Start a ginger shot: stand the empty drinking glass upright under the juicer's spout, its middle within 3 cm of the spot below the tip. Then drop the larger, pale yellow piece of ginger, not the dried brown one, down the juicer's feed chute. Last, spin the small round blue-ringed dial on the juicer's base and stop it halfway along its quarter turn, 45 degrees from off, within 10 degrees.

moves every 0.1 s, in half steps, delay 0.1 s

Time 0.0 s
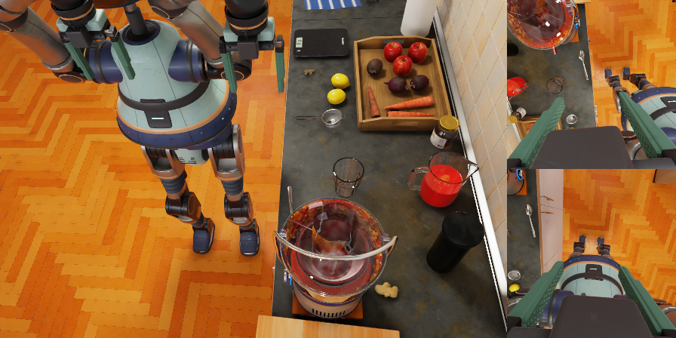C555 R411640410500600500401500511080e357615442 L489640393500600499401500510080e446615439

hold
L506512498500502503500
L515530496499506506500
L531554494499510511500
L547576491498516514500e529494492
L557590491496518518500e545492490
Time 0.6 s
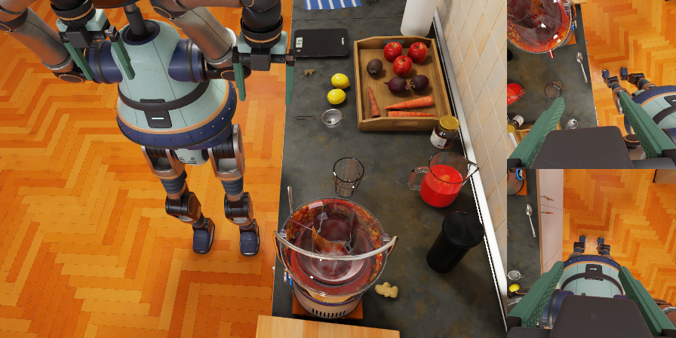C555 R411640410500600500401500511080e357615442 L497654392490600498402491520080e450614437

L559592494496520521500e558492487
L559590497495520519500
L561590500495520519500e567506465
L564586503495520519500
L566584506492520519500
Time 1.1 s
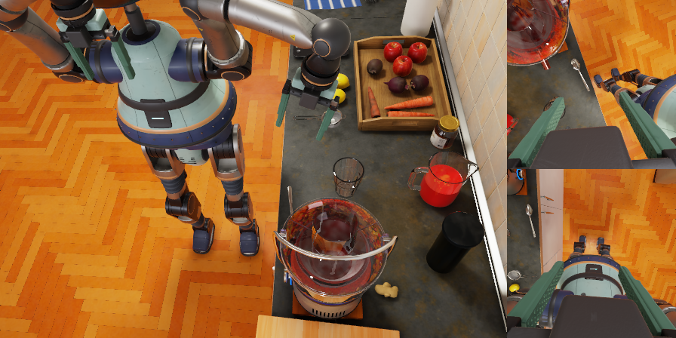C555 R411640410500600500401500511080e357615442 L513678391470595498412473539080e468614430

L568582512491520520500
L568582518491520520500e597530474
L567580521489518519500
L569578522488518520500
L569576529485518520500
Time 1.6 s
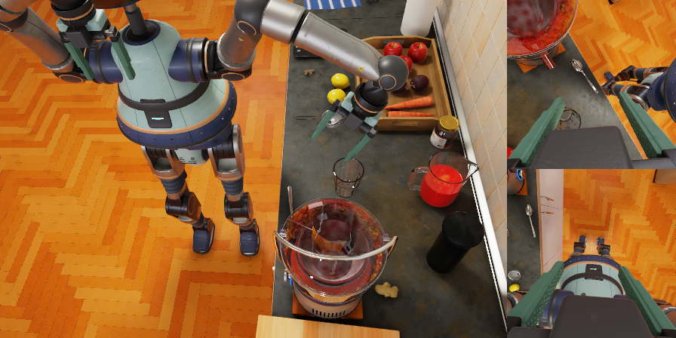C555 R411640410500600500401500511080e357615442 L532701396451587495427462557080e497623426

L570574534484516518500
L567572536482514516500
L565572540481512515500e599570534
L564570546480512513500e590574543
L563572550477510513500
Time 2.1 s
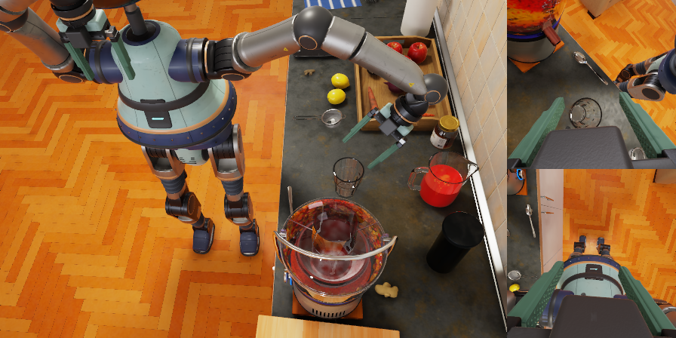C555 R411640410500600500401500511080e357615442 L550720407437577488442464573080e524642433

L558572554474508513500
L553574557472508510500
L545578556471506505500
L536582558468504502500
L520584548467502500500
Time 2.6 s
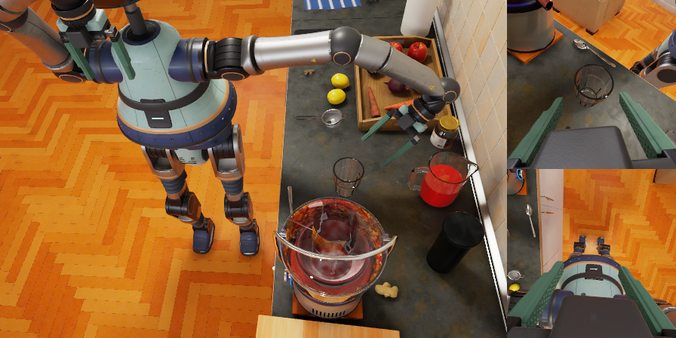C555 R411640410500600500401500511080e357615442 L562742423431566472449482584080e540667447

L502588532466500499500
L491574517472500497500
L488548504481498495500
L492522499491498495500
L496508498
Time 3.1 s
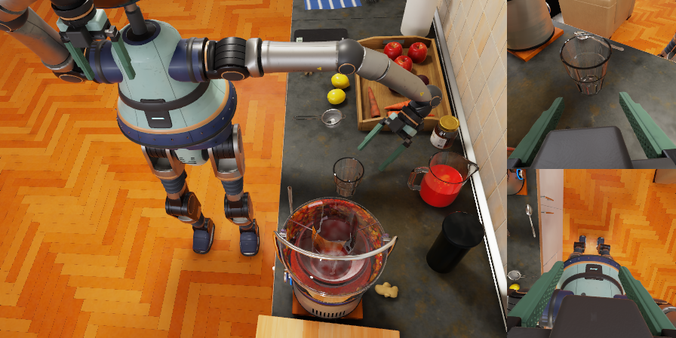C555 R411640410500600500401500511080e357615442 L560756425433561459448500585080e542678453

L500502500500500500500
hold
hold
L492506493
L478520485
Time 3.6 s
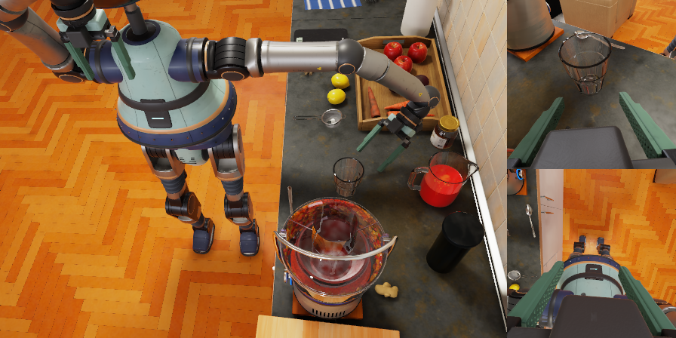C555 R411640410500600500401500511080e357615442 L559757424433561459448500585080e542678453

L463538473e500496490
L451552464e499500486
L447554465
L451548467
L459538474
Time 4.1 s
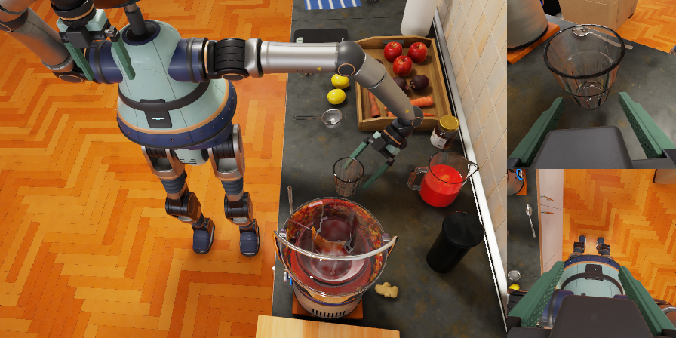C555 R411640410500600500401500511080e357615442 L546770416432561459448500585080e542678451

L467530480
L477522487
L488514492
L493506495
hold
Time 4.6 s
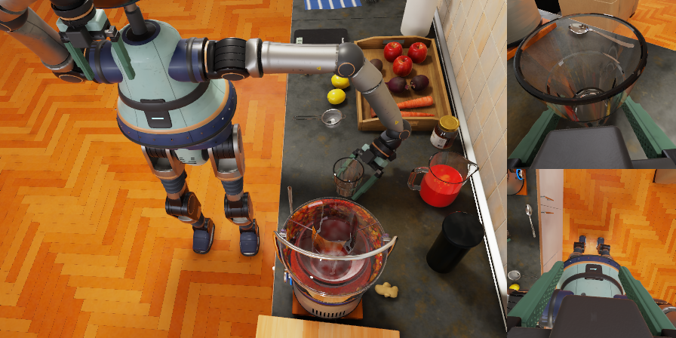C555 R411640410500600500401500511080e357615442 L541775413432561459448500585080e542680452

hold
L500500500500500500474
hold
hold
hold
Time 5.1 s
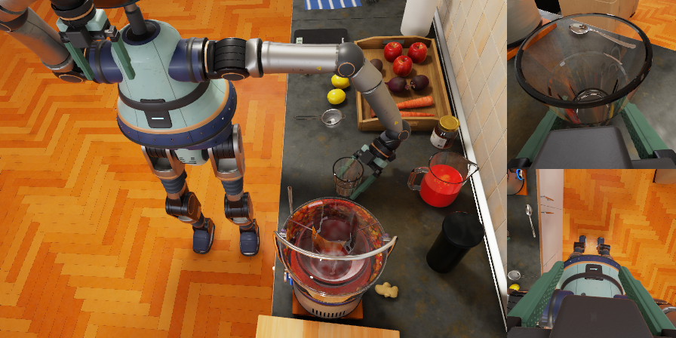C555 R411640410500600500401500511080e357615442 L541774413433561459448500585069e542680452

L500500500500500500490
L500492500500500500490
L500478500500500500490
L500474500
L500486500
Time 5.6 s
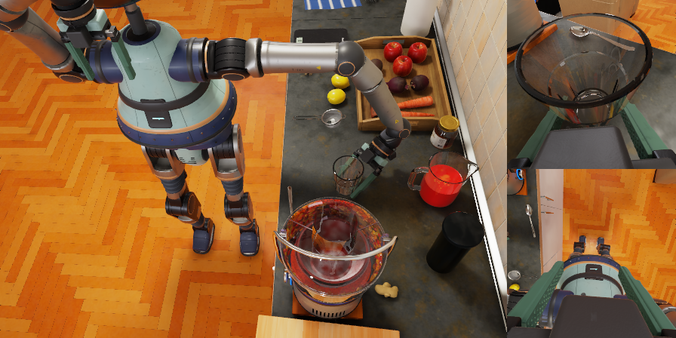C555 R411640410500600500401500511080e357615442 L541771413433561459448500585069e542676450

L500494500
hold
hold
hold
L495496484500494500500
L488492466500488500500
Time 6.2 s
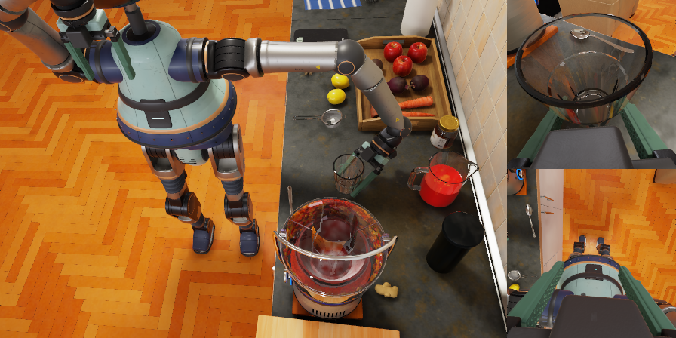C555 R411640410500600500401500511080e357615442 L541771412433561459447500585069e542675449

L479490438500478500500
L468490418500470500500
L462494413500468500500
L461498416498468501500
L465504423498470501500
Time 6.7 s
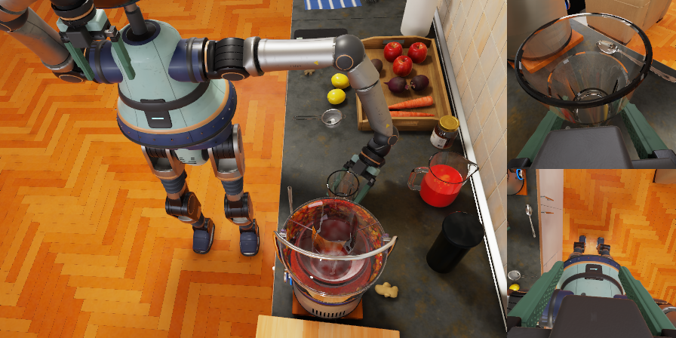C555 R411640410500600500401500511080e357615442 L533769393445562444428500570069e540669447

L469508432500472500500
L474510444500476500500
L480510452499482498500
L486512463499486498500
L490514475498488501500
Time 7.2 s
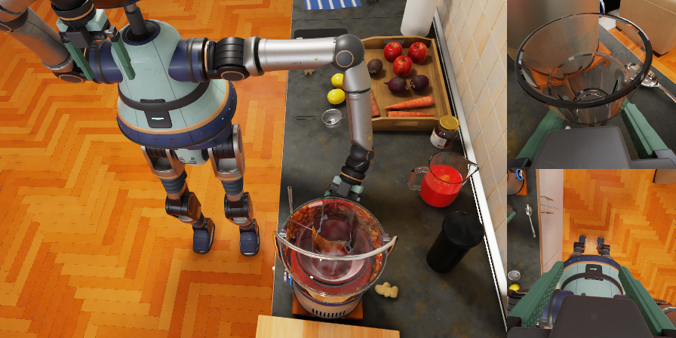C555 R411640410500600500401500511080e357615442 L526772377459562433415500552069e541672448

L496512485498492501500
L499508493
hold
hold
hold
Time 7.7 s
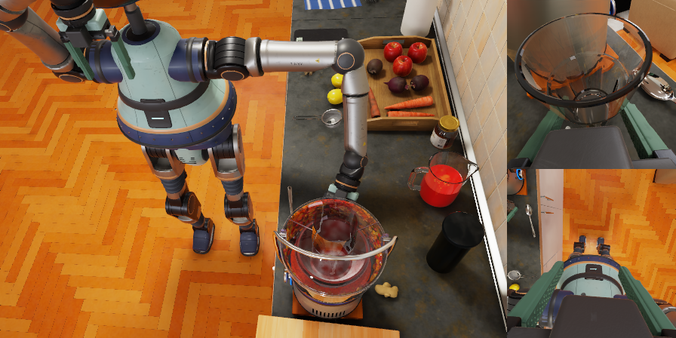C555 R411640410500600500401500511080e357615442 L525774374462561431412500548069e542675449

L500500500500500500500
hold
hold
hold
L500498500
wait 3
L500500500500500500511
hold
hold
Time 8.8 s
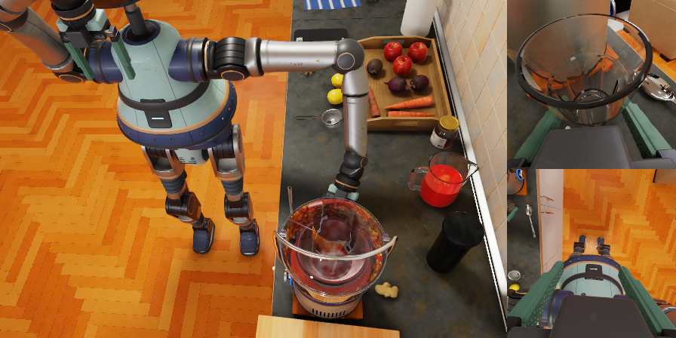C555 R411640410500600500401500511080e357615442 L525774373462561431412500548080e542675449

hold
L501500504
L509494518
L517486535502500499500
L527476550503498498500
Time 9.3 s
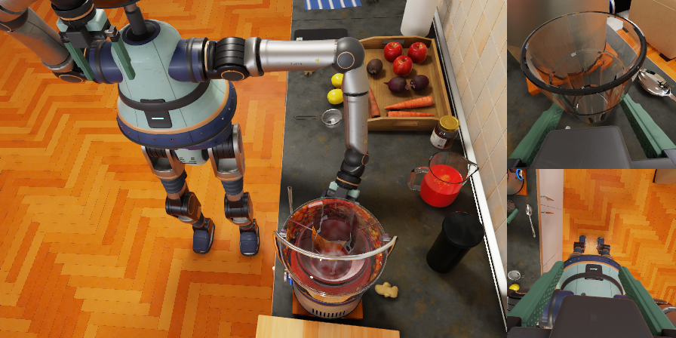C555 R411640410500600500401500511080e357615442 L528772379462562431412500548080e541671448

L539468556509494495500e480432472
L557458547518488494500e470420462
L572450530525484490500
L581446500527482489500
L586450473525482490500
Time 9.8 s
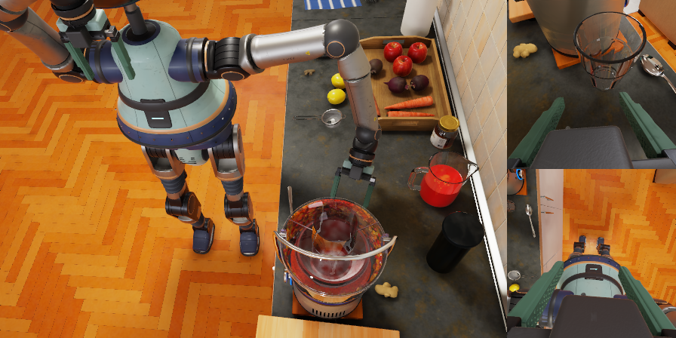C555 R411640410500600500401500511080e357615442 L546759386477577440406499535080e533651439

L579460445519482492500
L564472424514482492500
L549488408509482493500
L533504400506482495500
L517522400500484497500e475552433
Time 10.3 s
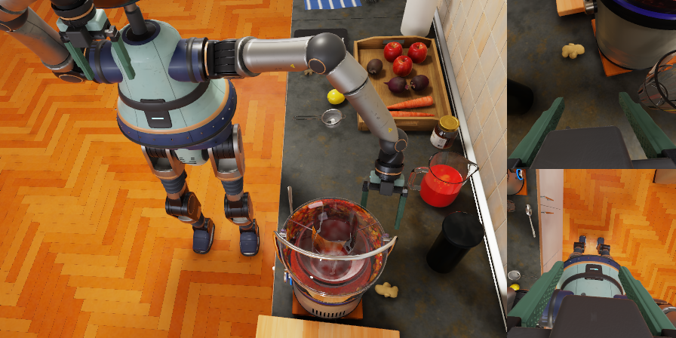C555 R411640410500600500401500511080e357615442 L560755363491584447402502520080e524653422

L508534397494484499500e469568428
L503542403490484503500e461582429
L497544416488488504500e460588440
L496536440488492504500e470572462
L500522464491494502500e486546483
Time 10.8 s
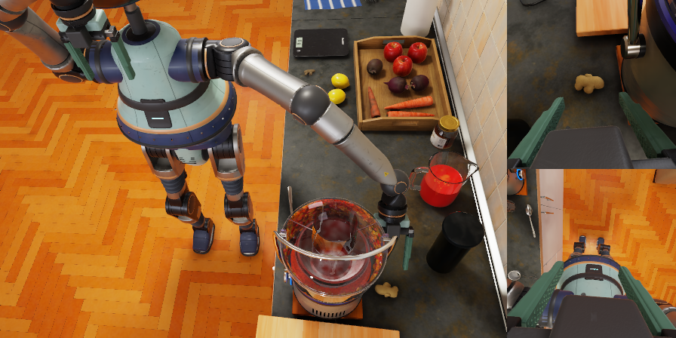C555 R411640410500600500401500511080e357615442 L560765342494580440400500510080e514674405

L503508485e493518495
L502500496497498500500e499504498
hold
hold
hold
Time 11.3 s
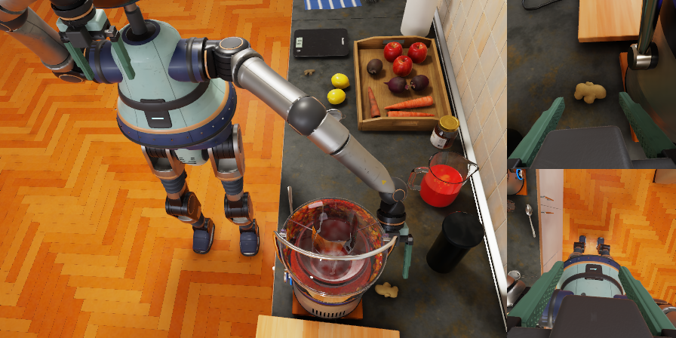C555 R411640410500600500401500511080e357615442 L561766340495578438400500508080e514676404

hold
hold
L501500502
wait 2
L500502497
L502518486
L501536476
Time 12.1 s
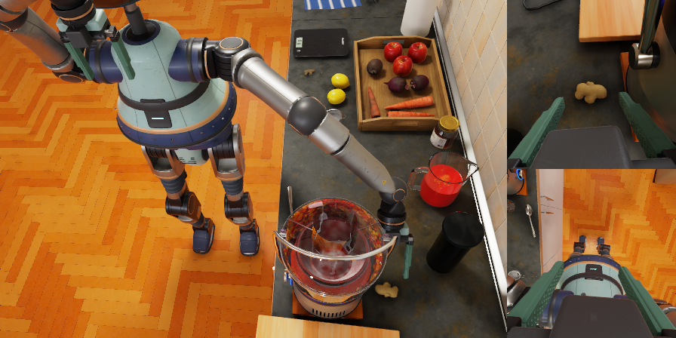C555 R411640410500600500401500511080e357615442 L561769338495578438400500508080e514679404

L500544474
L497544477
L496534482
L497520490
hold
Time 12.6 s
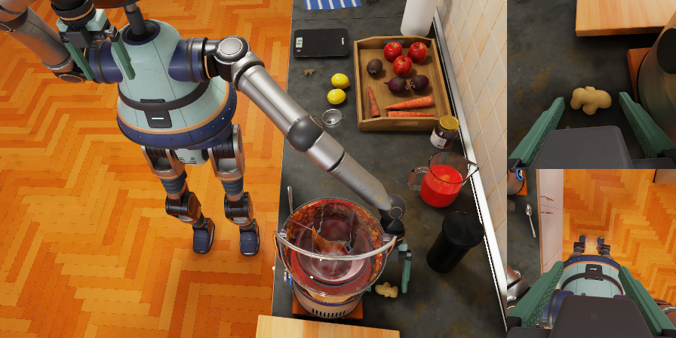C555 R411640410500600500401500511080e357615442 L561777334495579438400500508079e512693404

L499504498
hold
L499504498500500500493
hold
L499504498500500500493
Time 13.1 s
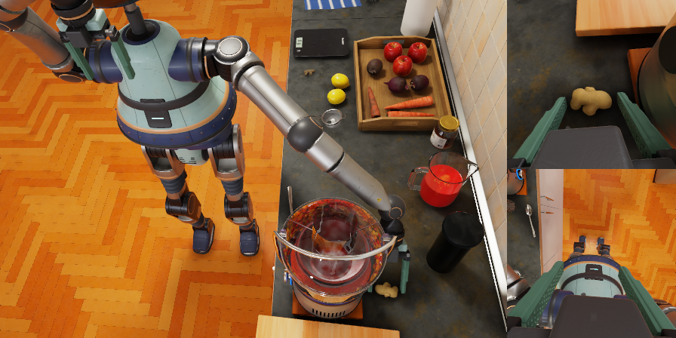C555 R411640410500600500401500511080e357615442 L561777334495578438400500508073e512693405

hold
L499504498501500502493
hold
L497504500500500500493
hold
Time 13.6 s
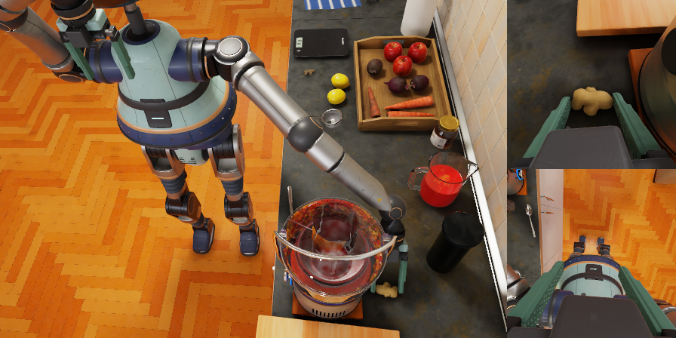C555 R411640410500600500401500511080e357615442 L561777334496578438400500508058e512694405

L497502500
L498490504e491492489
L501474507501502502493e482482486
L502464506500500500504e485476484
L499468506e485476484
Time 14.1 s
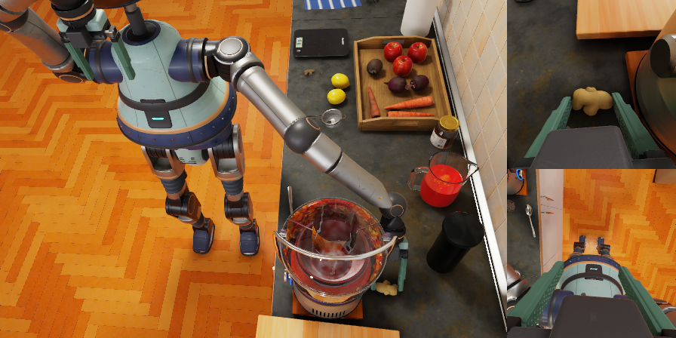C555 R411640410500600500401500511080e357615442 L561772335495578438400500508058e510690402

L501482504
hold
hold
hold
hold
hold
